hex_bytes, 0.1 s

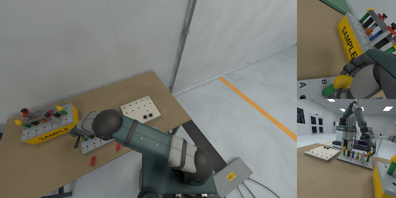R -491 793 243, -2 100 0, -95 -2 31, 27, tips 16 26 124, 24 67 125, 6 67 125. Base. Head 0 54. Camera 898, 0 81 59, 100 0 0

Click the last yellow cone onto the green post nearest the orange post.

7FF801805800800800DFA800800800800800800800800800800800800800800
